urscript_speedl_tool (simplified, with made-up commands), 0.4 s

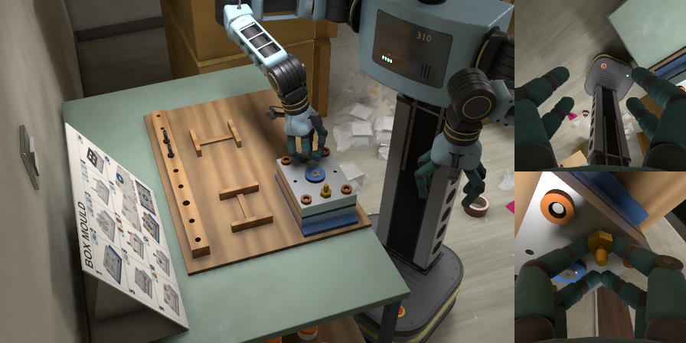R 98 925 1046, 27 96 -11, 53 -5 85, 18, tips 18 -17 131, 19 18 131, -19 7 127, -19 -7 127. L 330 791 783, 0 100 1, -94 0 34, 61, tips 19 39 131, 19 -39 131, -19 -38 131, -19 38 131. Base. Camera 1037, -2 68 73, 100 4 0

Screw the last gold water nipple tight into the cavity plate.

right: speedl(in_tool([0.016, -0.032, -0.006, 0.65, -0.11, 2.13]), a=5)
right: rq_move(247)
right: set_thumb([0.000, 0.000, 0.000])
right: set_index([0.000, 0.000, 0.000])
right: set_middle([0.000, 0.000, 0.000])
right: set_ring([0.000, 0.000, 0.000])
left: speedl(in_tool([0.000, 0.000, 0.000, 0.00, 0.00, 0.00]), a=5)
left: rq_move(115)
left: set_thumb([0.000, 0.000, 0.000])
left: set_index([0.000, 0.000, 0.000])
left: set_middle([0.000, 0.000, 0.000])
left: set_ring([0.000, 0.000, 0.000])
set_base([0.000, 0.000, 0.000])
